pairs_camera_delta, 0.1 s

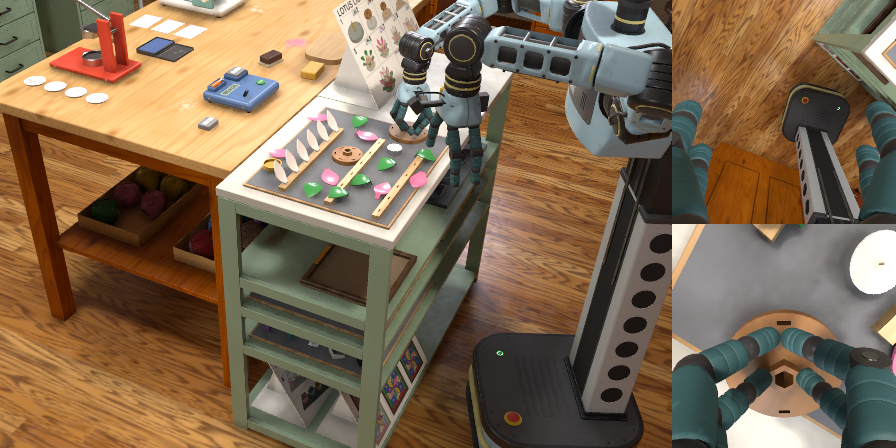R 197 -249 2088, -1 85 53, -98 11 -19, 0, tips 19 -10 128, 19 6 126, -19 17 130, -19 -17 130. L 205 -116 1407, -3 81 59, -22 -58 78, 112, tips 19 66 131, 19 -66 131, -19 -66 131, -19 66 131. Base. Camera 1918, 3 -81 -59

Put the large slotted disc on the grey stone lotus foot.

R: position x=+0 y=-5 z=-3 rotation rx=+0.0 ry=+0.4 rz=+0.2 thumb thumb_x=+0 thumb_y=+0 thumb_z=+0 index index_x=+0 index_y=-1 index_z=-1 middle middle_x=+0 middle_y=-13 middle_z=-5 ring ring_x=+0 ring_y=+12 ring_z=-5 | L: position x=+0 y=+0 z=+0 | base forward=+0 left=+0 turn_left=+0.0
